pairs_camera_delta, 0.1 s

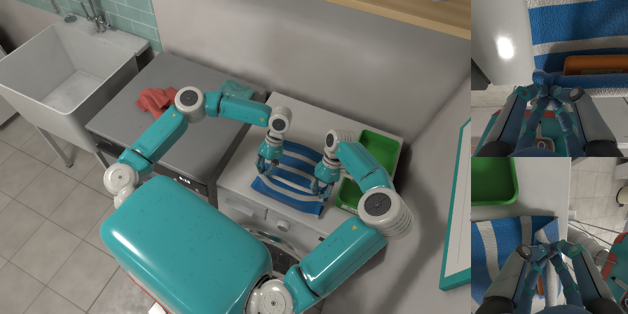R 284 121 1041, -14 79 59, -94 8 -32, 3, tips 0 -8 123, 11 0 124, 0 9 123, -11 0 123. L 103 48 1090, -18 77 61, 94 -6 34, 5, tips 0 10 123, 11 0 123, 0 -9 123, -9 0 124. Base. Camera 1871, 1 -55 -83

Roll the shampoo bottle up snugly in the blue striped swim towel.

R: position x=+7 y=+6 z=+34 rotation rx=+1.3 ry=-1.5 rz=+1.0 grip=-3 thumb thumb_x=+0 thumb_y=+26 thumb_z=-20 index index_x=-35 index_y=+0 index_z=-30 middle middle_x=+0 middle_y=-32 middle_z=-28 ring ring_x=+35 ring_y=+0 ring_z=-30 | L: position x=+8 y=+5 z=+34 rotation rx=+0.2 ry=+0.2 rz=-0.1 grip=-5 thumb thumb_x=+0 thumb_y=-27 thumb_z=-20 index index_x=-34 index_y=+0 index_z=-28 middle middle_x=+0 middle_y=+33 middle_z=-29 ring ring_x=+35 ring_y=+0 ring_z=-32 | base forward=+0 left=+0 turn_left=+0.0
